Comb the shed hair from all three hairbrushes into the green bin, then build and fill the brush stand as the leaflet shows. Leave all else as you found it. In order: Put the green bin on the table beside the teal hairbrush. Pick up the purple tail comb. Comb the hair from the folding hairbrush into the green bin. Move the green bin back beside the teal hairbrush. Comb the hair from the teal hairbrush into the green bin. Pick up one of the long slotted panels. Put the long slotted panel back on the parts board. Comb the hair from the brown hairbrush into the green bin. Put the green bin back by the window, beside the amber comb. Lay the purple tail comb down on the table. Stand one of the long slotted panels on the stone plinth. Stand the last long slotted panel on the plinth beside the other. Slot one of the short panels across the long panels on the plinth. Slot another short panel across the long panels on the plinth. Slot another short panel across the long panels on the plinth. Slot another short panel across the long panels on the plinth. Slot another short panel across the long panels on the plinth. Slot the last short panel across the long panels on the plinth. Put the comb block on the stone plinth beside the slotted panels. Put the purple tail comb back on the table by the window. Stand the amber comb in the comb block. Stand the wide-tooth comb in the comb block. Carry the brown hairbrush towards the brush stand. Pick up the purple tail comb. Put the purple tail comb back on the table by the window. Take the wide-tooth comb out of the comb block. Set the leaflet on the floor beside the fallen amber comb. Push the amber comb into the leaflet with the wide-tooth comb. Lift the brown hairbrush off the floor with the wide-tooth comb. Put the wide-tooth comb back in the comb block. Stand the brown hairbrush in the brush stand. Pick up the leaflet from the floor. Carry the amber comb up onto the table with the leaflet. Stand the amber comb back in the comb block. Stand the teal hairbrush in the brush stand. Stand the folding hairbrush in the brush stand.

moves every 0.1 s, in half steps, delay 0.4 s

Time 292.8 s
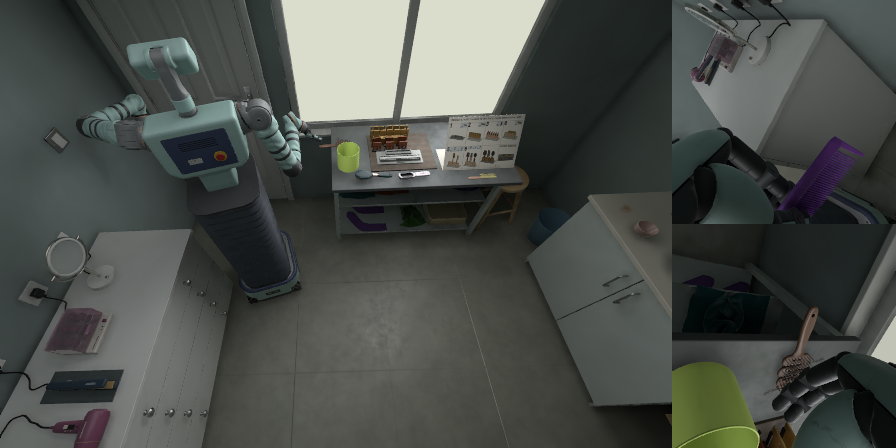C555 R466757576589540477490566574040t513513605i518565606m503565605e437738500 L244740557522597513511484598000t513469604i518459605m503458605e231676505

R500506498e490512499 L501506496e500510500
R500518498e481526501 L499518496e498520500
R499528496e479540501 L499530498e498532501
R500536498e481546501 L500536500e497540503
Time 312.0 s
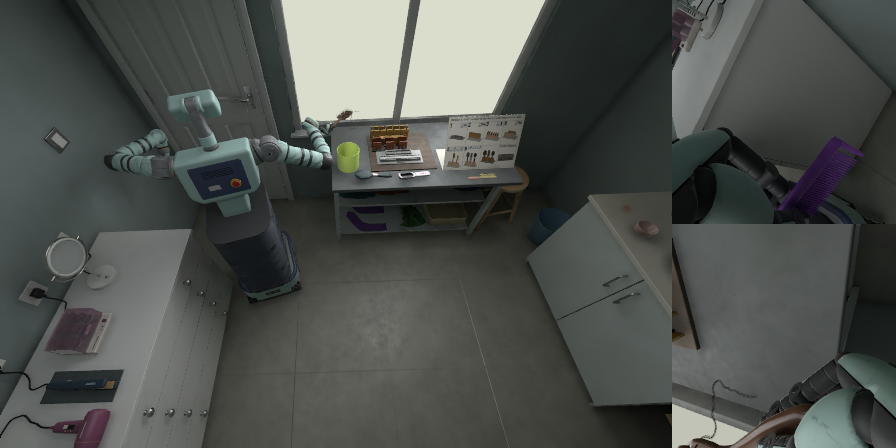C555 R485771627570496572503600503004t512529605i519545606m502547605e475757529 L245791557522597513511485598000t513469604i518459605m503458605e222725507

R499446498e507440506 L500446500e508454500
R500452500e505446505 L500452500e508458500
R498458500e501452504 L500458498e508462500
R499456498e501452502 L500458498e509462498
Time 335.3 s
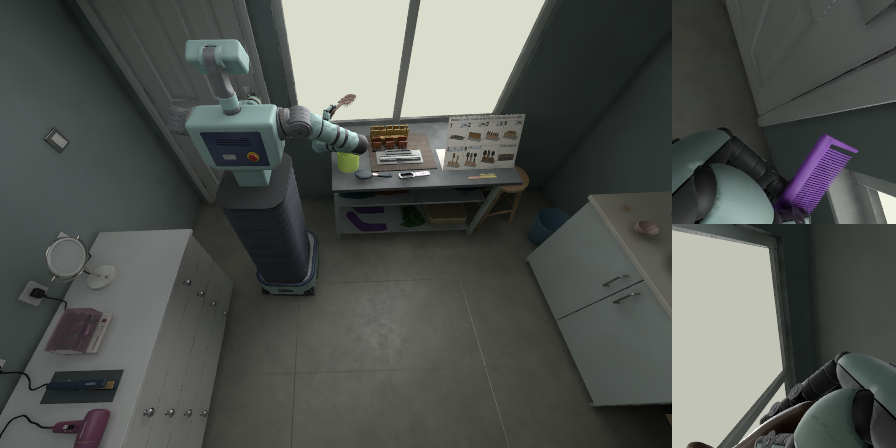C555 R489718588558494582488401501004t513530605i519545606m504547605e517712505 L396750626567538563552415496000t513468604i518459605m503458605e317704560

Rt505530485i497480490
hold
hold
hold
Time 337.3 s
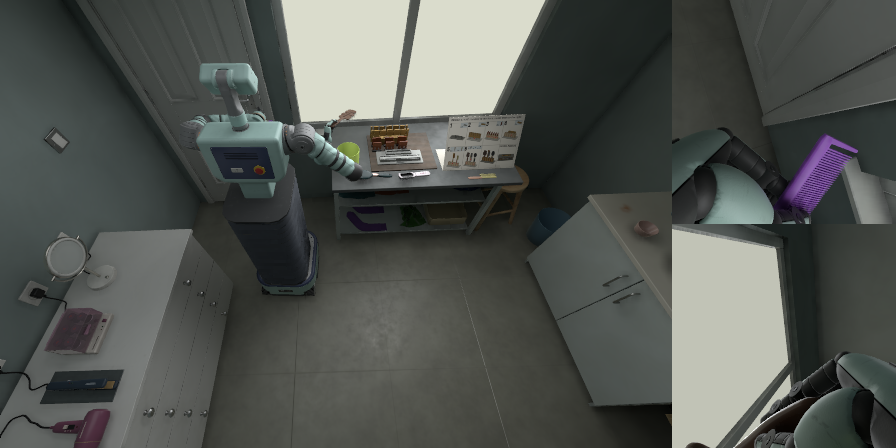C555 R489741588558495582488401502004t514530605i519546606m504547605e510743495 L396773626567539563552415497000t513468604i518459605m503458605e316718566

R498538498e487554489 L500538498e497536514
R498538498e487554489 L500540498e497538514
R500536498t503529486e487552487 L498536498e497536516
R500532498e485552487 L498532498e495534516
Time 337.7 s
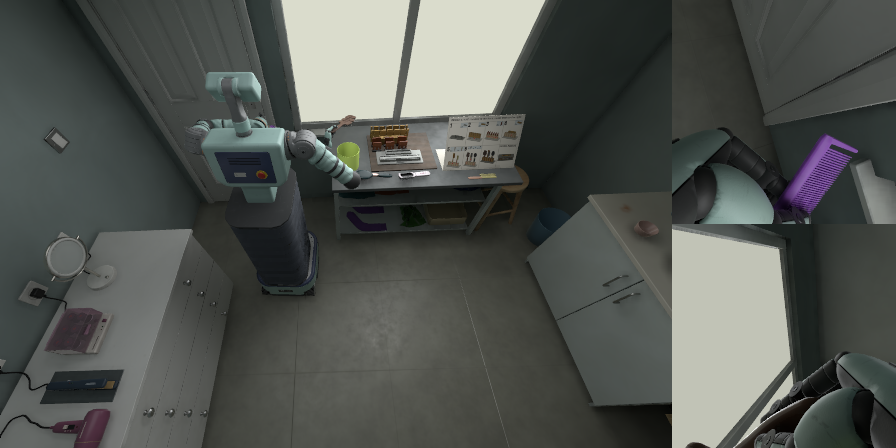C555 R489750588558495581489401502004t514530605i519546606m504547605e508754493 L396782626567539563552415497000t513468604i518459605m503458605e315726569

R498532496e481554485 L498532498e495534516
R498528496e481554485 L500526498e495530518
R498518498e479550486 L500518498502500500500e495522520
Re477536486 Le499506514
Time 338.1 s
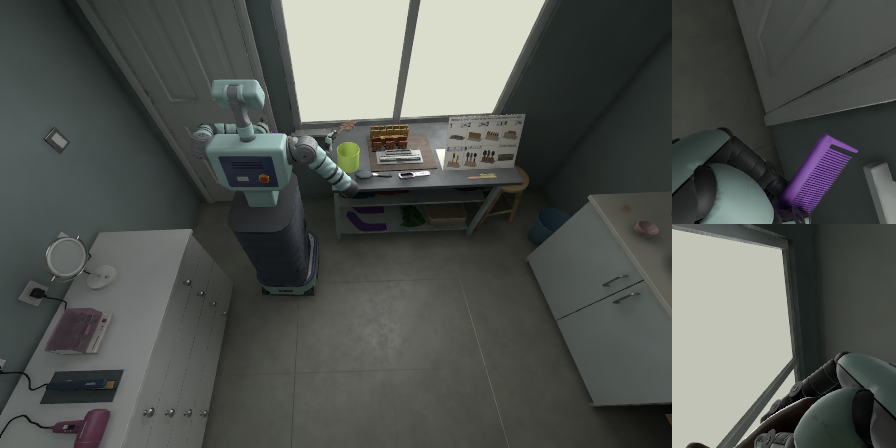C555 R489759588558495582489401502004t514530605i519546606m504547605e506766490 L395791626567539563552415497000t513468604i518459605m503458605e314734572

L500496498
hold
hold
R500500498
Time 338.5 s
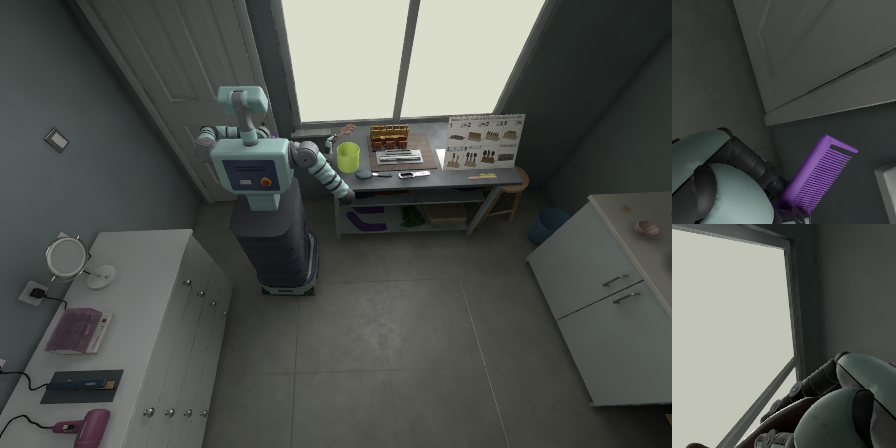C555 R489765588558495582489401502004t514530605i519546606m504547605e501778486 L396796626567538564552415496000t513468604i518459605m503458605e313741576

hold
R494502506502504500500
R487506515504508500500
R476514532506518502500
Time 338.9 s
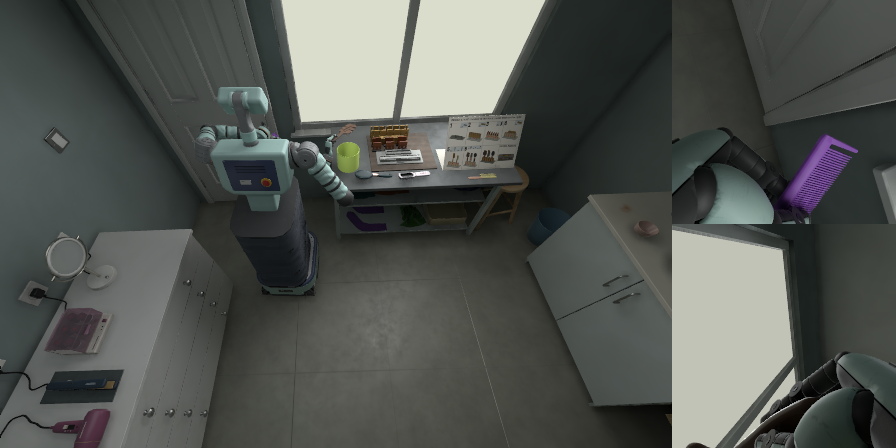C555 R489764587558494581488401501004t514530605i519546606m504547605e500779485 L396795625567538564552415496000t513468604i518459605m503458605e313740577

R466522553508528501500
R458530561508532501500
R458538561506532504500
R464548551506526504500
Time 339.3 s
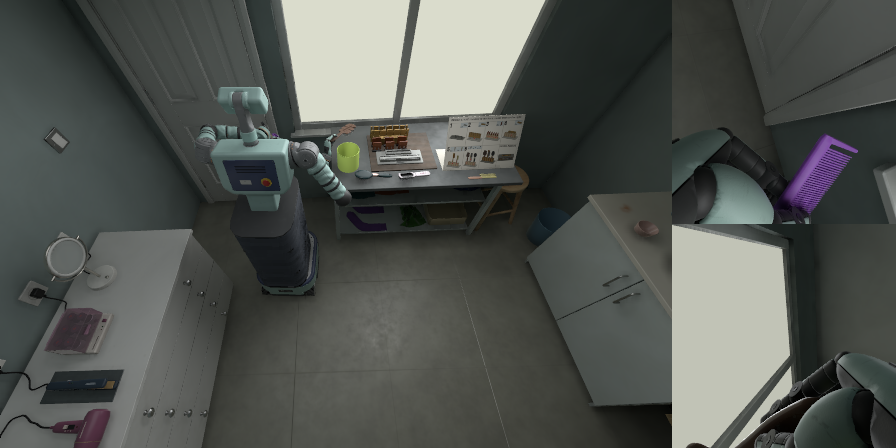C555 R487765590562493578488401500004t514530605i519546606m504547605e497782487 L396796626567538564552415496000t513468604i518459605m503458605e313740577

R471560538504518502500e445504574
R482566525502514502500e465496565
R489568519502512502500e462494557
R491562513502508502500e464494549 L500498498
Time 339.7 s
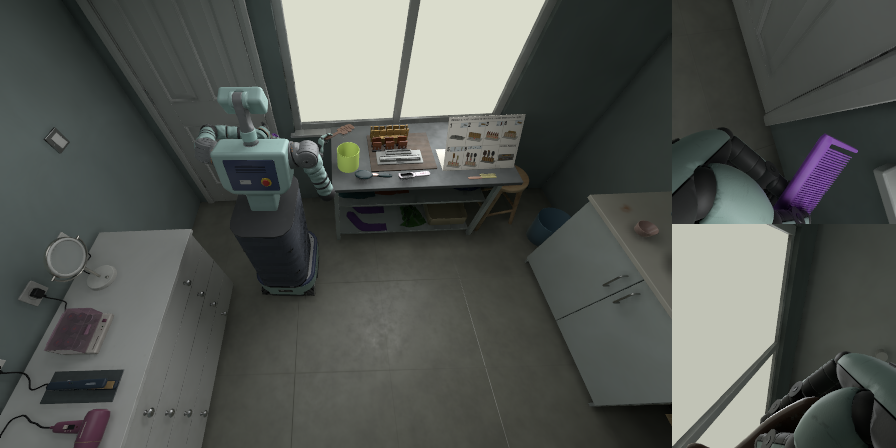C555 R480773603579490561490401496004t514530605i519546606m504547605e476792505 L396796626567538564552415496000t513468604i518459605m503458605e313740577

R494556506
R498548502
R500538500
R500528498
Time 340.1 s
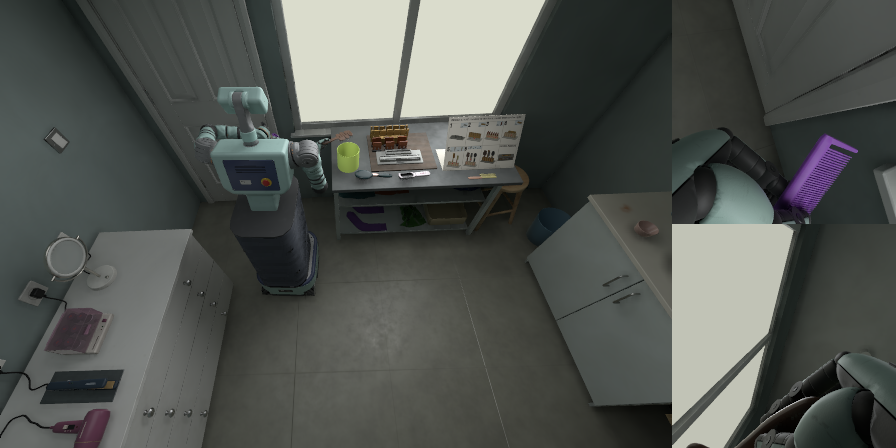C555 R476788609585488552490401494004t514530605i519546606m504547605e465792519 L396796626567538564552415496000t513468604i518459605m503458605e313740577

R500518498
R500512498
R500506498
R502502498
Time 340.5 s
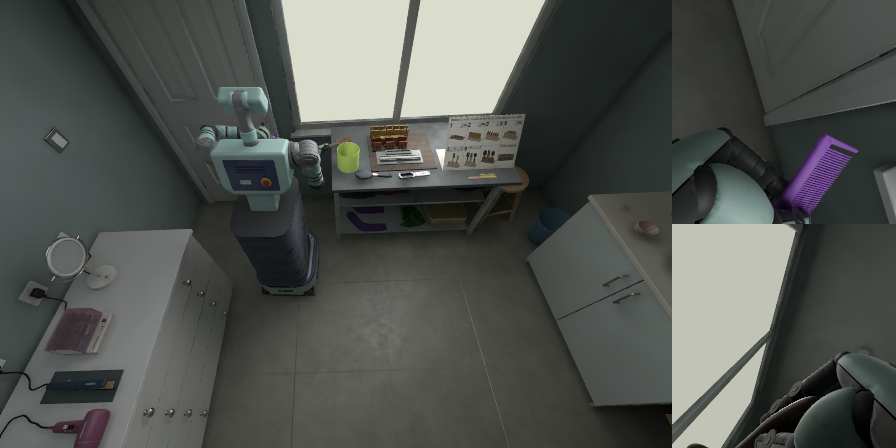C555 R475799609585488551490401494004t514530605i519546606m504547605e460790525 L395796626567538564552415496000t513468604i518459605m503458605e313740577

hold
hold
Rt502529486
hold
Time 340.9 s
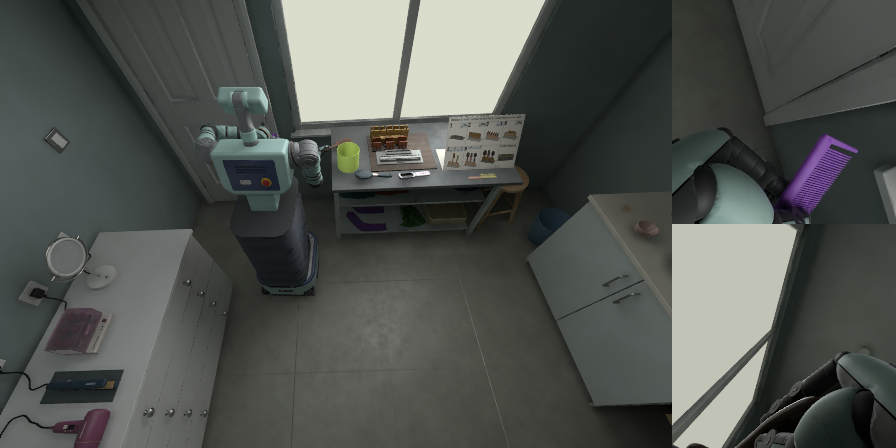C555 R475802609585489551490401494004t514530605i519546606m504547605e458790528 L395796626567538564552415496000t513468604i518459605m503458605e313740577

hold
hold
hold
R502498498t502521491i498485494m500492496
Rt500506498i499496499m500498499
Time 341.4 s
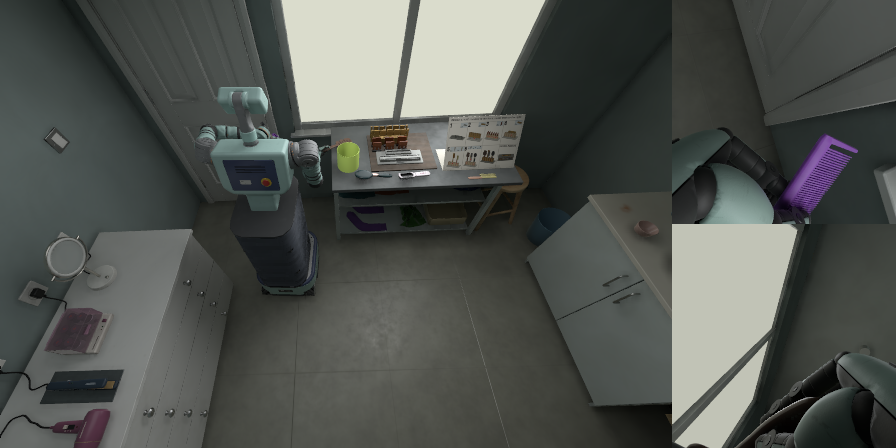C555 R475802609585489551490401494004t513530604i519546606m504548605e458790528 L395796626567538564552415496000t513468604i518459605m503458605e313740577

Rt500499500i500501500m500501500
Rt500499500i499501500m500501500
Rt500499500i500503500m500502500
Rt500499500i500504500m500503500
Rt500496500i500511500m500506500
Rt500490499i500518497m500511500
